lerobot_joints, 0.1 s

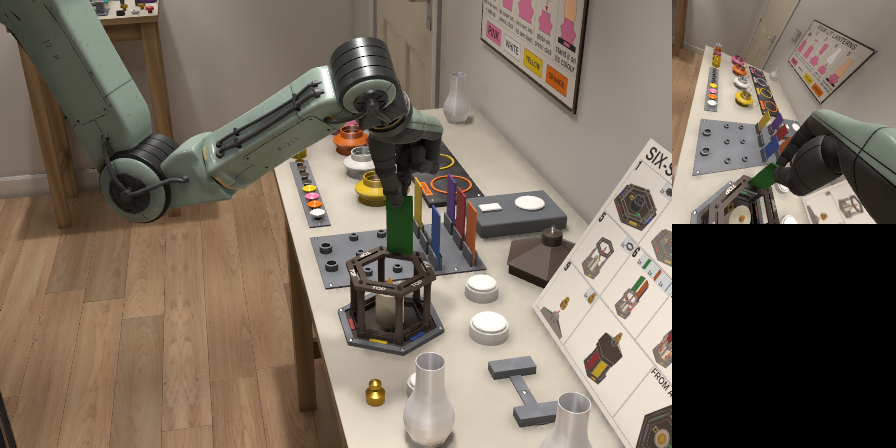R joints 41 17 107 43 -107 -56, 532 -200 1046, 7 6 -100, 82 57 9, 0, tips 20 46 148, 22 64 149, 8 54 76, -14 52 67. Torso joints 767. Base. Camera 20 -1108 1556, 36 80 -47, 90 -43 -3
{"j1.pos": 40.7, "j2.pos": 16.9, "j3.pos": 107.2, "j4.pos": 42.8, "j5.pos": -106.5, "j6.pos": -56.2, "grip.pos": 0, "thumb_x.pos": 20.1, "thumb_y.pos": 46.1, "thumb_z.pos": 147.7, "index_x.pos": 22.3, "index_y.pos": 63.9, "index_z.pos": 148.8, "middle_x.pos": 8.1, "middle_y.pos": 54.1, "middle_z.pos": 75.8, "ring_x.pos": -13.5, "ring_y.pos": 52.1, "ring_z.pos": 66.9, "t1.pos": 767.0, "forward.pos": 0.0, "left.pos": 0.0, "turn_left.pos": 0.0}

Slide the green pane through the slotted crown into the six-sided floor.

{"j1.pos": 40.8, "j2.pos": 16.2, "j3.pos": 106.2, "j4.pos": 42.5, "j5.pos": -105.2, "j6.pos": -57.4, "grip.pos": 0, "thumb_x.pos": 20.6, "thumb_y.pos": 51.1, "thumb_z.pos": 145.8, "index_x.pos": 22.6, "index_y.pos": 58.9, "index_z.pos": 146.9, "middle_x.pos": 8.1, "middle_y.pos": 54.2, "middle_z.pos": 75.5, "ring_x.pos": -13.5, "ring_y.pos": 51.4, "ring_z.pos": 67.2, "t1.pos": 767.0, "forward.pos": 0.0, "left.pos": 0.0, "turn_left.pos": 0.0}
